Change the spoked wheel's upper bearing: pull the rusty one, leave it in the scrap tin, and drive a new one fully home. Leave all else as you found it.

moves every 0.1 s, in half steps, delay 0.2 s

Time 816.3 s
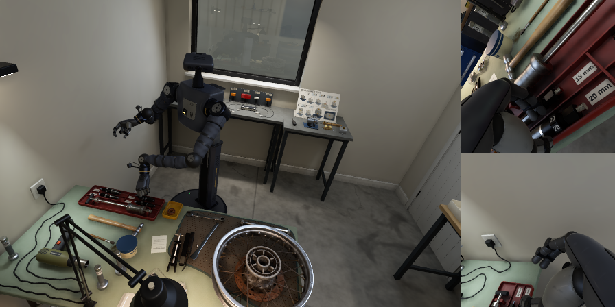C533 R351712594485557419402500518047t515516624i524577625m506578625r490540566l479539560e369728694 L399782539524597497514499599030t515476625i524431625m506431625r490459563l478460558e469718553

L500452500t500512500i500487500m501487500
L500440500t500513500i500487500m500486501
L500432500m500490500e497476478
L500428500e494472477
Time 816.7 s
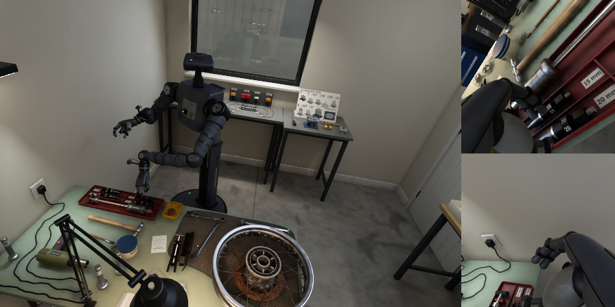C533 R351712594485557419402500518047t515516624i524577625m506578625r490540566l479539560e369728694 L399774539524597497514499599038t515480625i524427626m507427625r490459566l478460560e470716551

L500434500
L500446500
L500462500
L500478500
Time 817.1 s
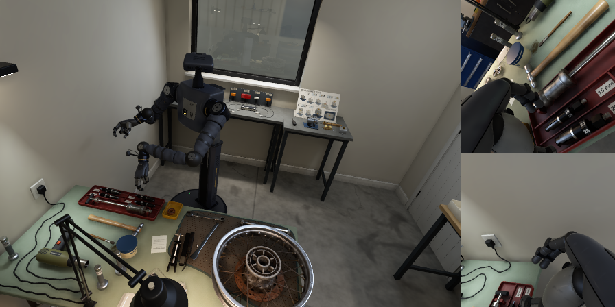C533 R351712594485557419402500518047t515516624i524577625m506578625r490540566l479539560e369728694 L399759539523597497514500599057t515489625i524418625m506417625r490459566l478460560e470711547

L500490500
hold
hold
R506498494 L500488500
